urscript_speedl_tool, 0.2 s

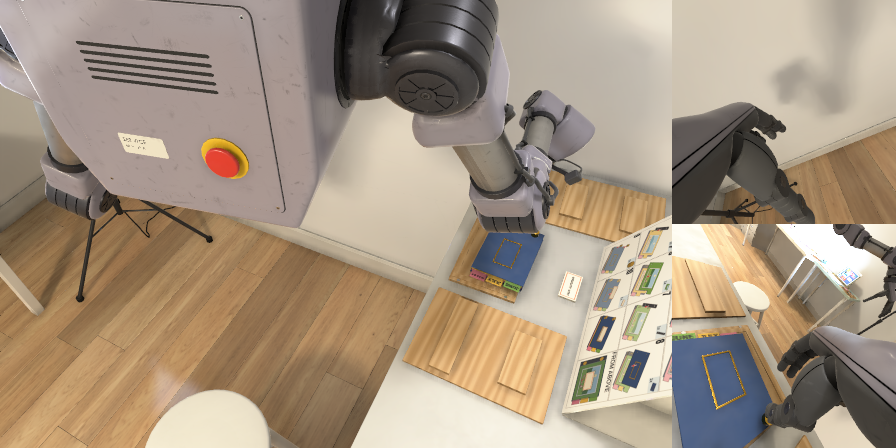R 312 796 766, 1 100 0, -100 1 -9, 44, tips 15 17 124, 23 76 125, 5 76 125, -11 40 66, -27 38 59. L -374 726 1042, 0 100 0, -29 0 -96, 96, tips 15 12 123, 26 -105 124, 5 -106 125, -16 -106 122, -40 -102 103. Base. Camera 1619, -4 73 69, 100 5 0

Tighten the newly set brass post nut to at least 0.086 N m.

speedl(in_tool([0.049, -0.015, -0.001, 0.03, 0.02, 0.63]), a=5) # right
rq_move(137) # right
set_thumb([0.000, 0.000, 0.000]) # right
set_index([0.000, 0.000, 0.000]) # right
set_middle([0.000, 0.000, 0.000]) # right
set_ring([0.000, 0.000, 0.000]) # right
set_little([0.000, 0.000, 0.000]) # right
speedl(in_tool([0.000, 0.000, 0.000, 0.00, 0.00, 0.00]), a=5) # left
rq_move(0) # left
set_thumb([0.000, 0.000, 0.000]) # left
set_index([0.000, 0.000, 0.000]) # left
set_middle([0.000, 0.000, 0.000]) # left
set_ring([0.000, 0.000, 0.000]) # left
set_little([0.000, 0.000, 0.000]) # left
set_base([0.000, 0.000, 0.00])
